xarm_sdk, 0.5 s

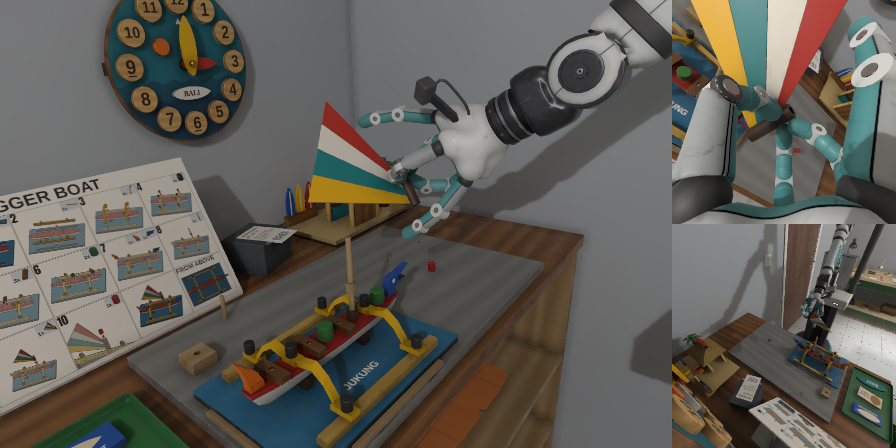R 640 85 269, 84 10 -53, 1 -98 -17, 12, tips 0 -18 131, 89 -29 145, 7 10 132, -7 10 131, -74 -24 151. Base. Camera 299 596 432, 64 -69 -35, -75 -66 -6
arm.set_servo_cartesian([640.3, 84.6, 269.3, -161.6, -56.3, -15.0])
arm.set_gripper_position(64)
arm.move_thumb(0.0, -17.7, 130.9)
arm.move_index(89.1, -29.0, 144.9)
arm.move_middle(7.1, 9.6, 131.7)
arm.move_ring(-6.9, 9.9, 131.5)
arm.move_little(-73.7, -24.2, 151.3)
base.move(0.0, 0.0, 0.0)

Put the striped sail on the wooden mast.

arm.set_servo_cartesian([622.8, 142.7, 289.7, -154.5, -86.5, -12.3])
arm.set_gripper_position(0)
arm.move_thumb(0.0, -14.6, 128.8)
arm.move_index(88.8, -28.9, 145.1)
arm.move_middle(4.7, 6.8, 129.2)
arm.move_ring(-4.1, 6.7, 128.4)
arm.move_little(-73.4, -24.1, 151.4)
base.move(0.1, 0.0, 0.0)
